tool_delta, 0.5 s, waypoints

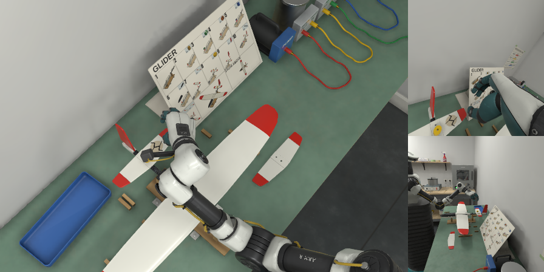R -67 1158 567, -30 90 32, 3 -33 94, 31, tips 15 24 124, 24 70 125, 7 70 125, -10 41 66, -22 39 59. Base. Camera 1441, 3 90 43, 100 -3 0

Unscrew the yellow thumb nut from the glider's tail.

R527437592538468484501t500499500i500499500m500500500r500500500l500500500 B500500500
